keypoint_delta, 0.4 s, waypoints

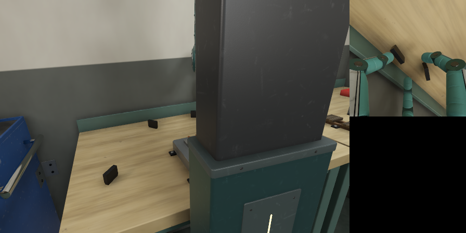R 167 280 970, 0 100 0, -77 0 -64, 60, tips 0 -39 152, 33 19 152, -33 19 152. Base. Camera 366, -2 36 93, 100 5 0

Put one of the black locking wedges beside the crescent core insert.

R510501507501499506497500497t500500500i499499500m500500500 B500500500
